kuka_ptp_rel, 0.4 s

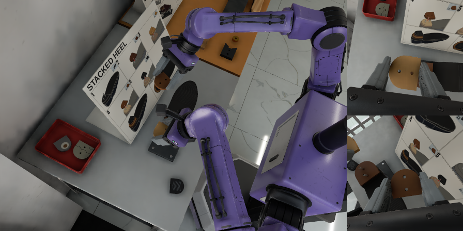R joints 158 -5 22 80 41 -65 142, 553 27 227, 21 50 -84, 93 -38 0, 55. L joints 160 46 50 118 86 85 34, 475 181 214, 49 1 -87, 0 -100 0, 55. Torso joints 575. Base. Camera 394 469 940, 9 -43 -90, -88 -45 13

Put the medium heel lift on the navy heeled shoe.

R: GRIP(45.2)
L: PTP_REL {A1 -6.29, A2 -3.29, A3 10.57, A4 5.78, A5 -4.20, A6 4.80, A7 14.30}
L: GRIP(44.8)
